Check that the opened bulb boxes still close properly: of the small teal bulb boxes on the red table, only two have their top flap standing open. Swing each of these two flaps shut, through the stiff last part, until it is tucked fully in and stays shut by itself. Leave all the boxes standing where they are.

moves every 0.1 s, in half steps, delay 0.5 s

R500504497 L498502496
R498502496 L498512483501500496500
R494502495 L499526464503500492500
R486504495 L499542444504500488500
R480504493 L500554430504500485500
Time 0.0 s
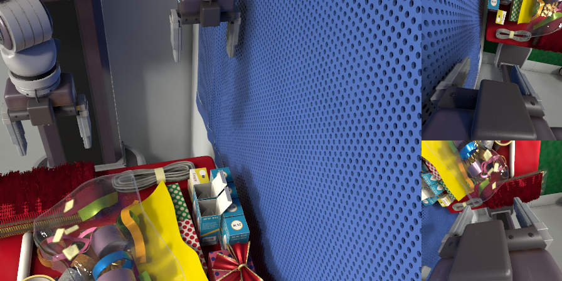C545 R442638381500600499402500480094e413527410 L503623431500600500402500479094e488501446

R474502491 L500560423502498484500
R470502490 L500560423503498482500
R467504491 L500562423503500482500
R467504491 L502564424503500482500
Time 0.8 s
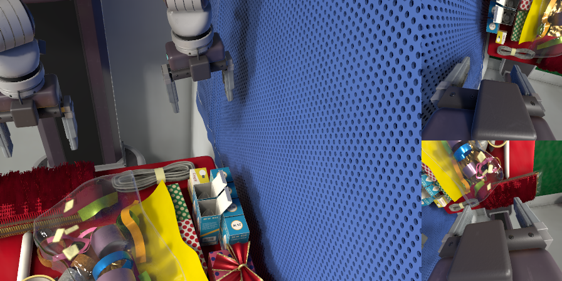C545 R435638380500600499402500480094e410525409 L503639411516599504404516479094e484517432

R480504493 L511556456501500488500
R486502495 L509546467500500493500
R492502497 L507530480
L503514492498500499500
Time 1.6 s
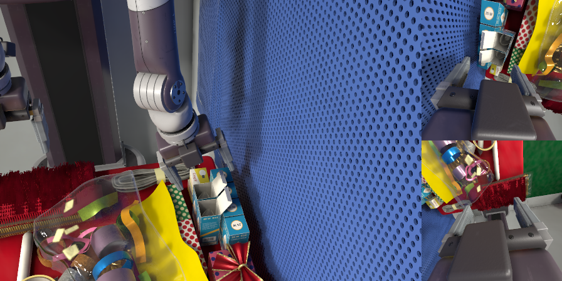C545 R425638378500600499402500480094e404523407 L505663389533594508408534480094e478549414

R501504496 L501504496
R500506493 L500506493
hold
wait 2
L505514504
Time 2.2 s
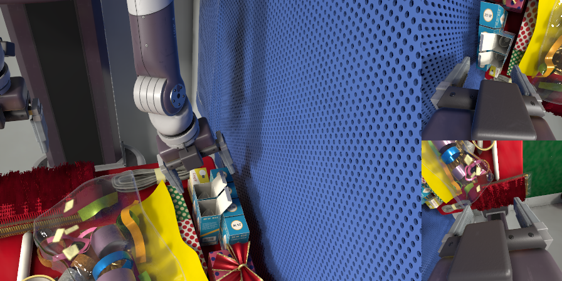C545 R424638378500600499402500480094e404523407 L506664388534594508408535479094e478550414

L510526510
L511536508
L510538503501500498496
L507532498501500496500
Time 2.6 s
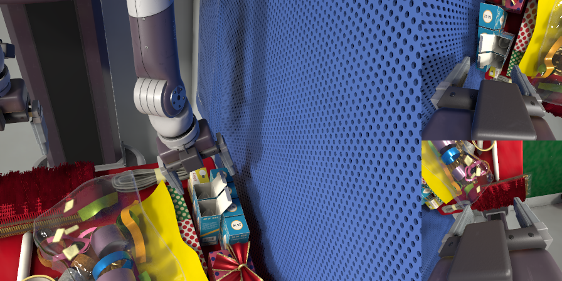C545 R424638377500600499402500480094e404524406 L506664388534594508408535479094e478551414

L502522497502500491486
L498512496504500485500
L496504495504500481492
L494500495505500476500
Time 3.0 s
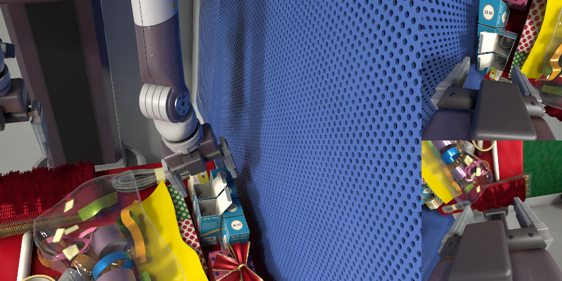C545 R424638377500600499402500480094e404523406 L508670390534594508408535479094e480554414

L492500497506500475495
L492500494506500472500
L490502493506500475494
L489506494505500484500
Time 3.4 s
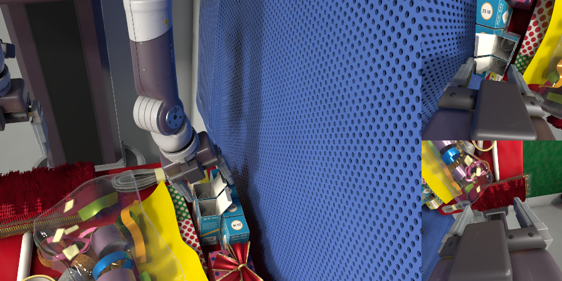C545 R425638377500600499402500480094e404523406 L508673390541591510412542480070e478560413

L489510494502500491487
L489512494
L489510494500500500488
L489508494
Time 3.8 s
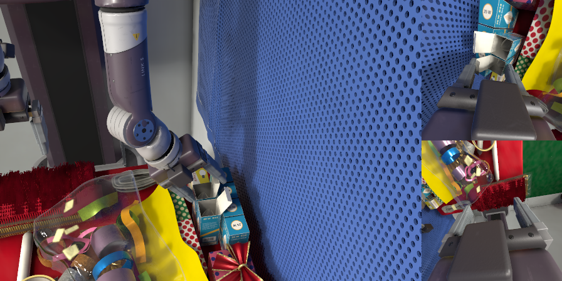C545 R424638377500600499402500480094e404524406 L506672390557581513421559482059e471565413

L488508493500500500490
L492512494
L496518495
L500518497
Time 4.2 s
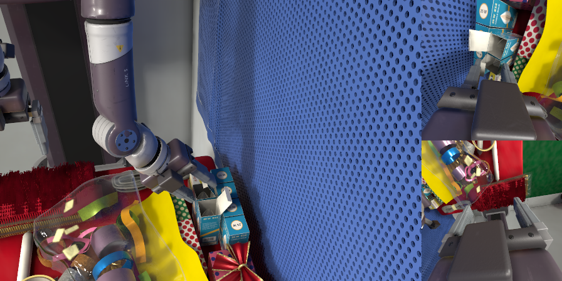C545 R424638377500600499402500480094e404523406 L504674389562577514425564482046e466569412

L500514497
L500510497
hold
hold
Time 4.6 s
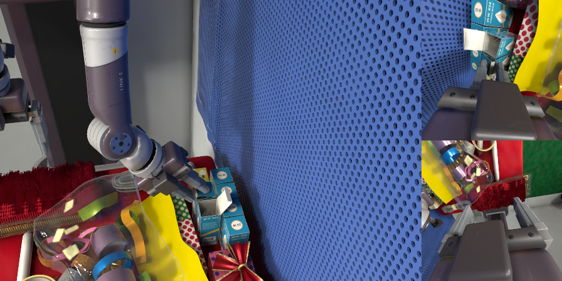C545 R424638377500600499402500480094e404523406 L502675389562577514425564482024e465571411

L503492500501500506500
L506476499499500512515
L511458496497500518500
L514452491495500524537
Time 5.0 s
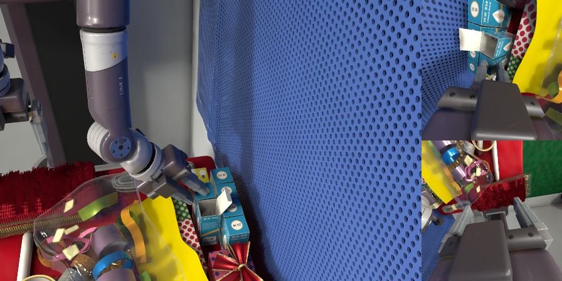C545 R424638377500600499402500480094e404523406 L502677388562577514425564482025e465573411

L519454477495500531500
L520464463493500532525
L516480455494504528500
L509496457496506519500
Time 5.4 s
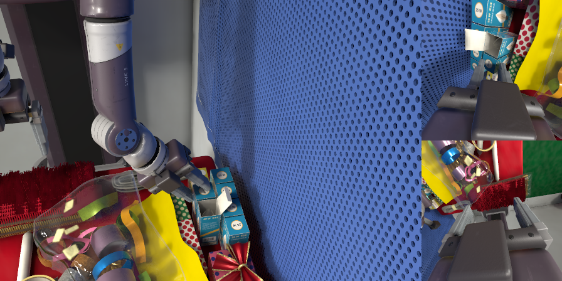C545 R424638377500600499402500480094e404524406 L503673389558580513422559482040e466569412

L503502472
hold
L500502497500500500500
hold
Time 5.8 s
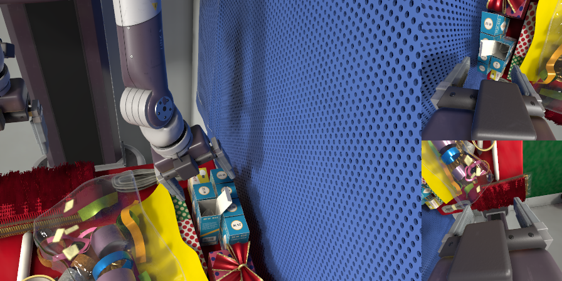C545 R424638377500600499402500480094e404524406 L507664384540591509411541480094e475554412

hold
L508520496
L515536496
L514542498
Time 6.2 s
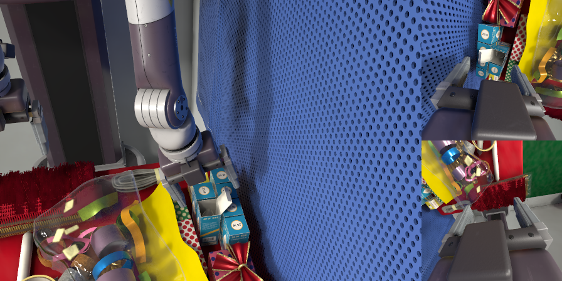C545 R424638377500600499402500480094e404523406 L507663379534594507408535482094e478553411

L511540498500500500496
L506534499501500496500
L502524497502500491488
L500512497502502487500
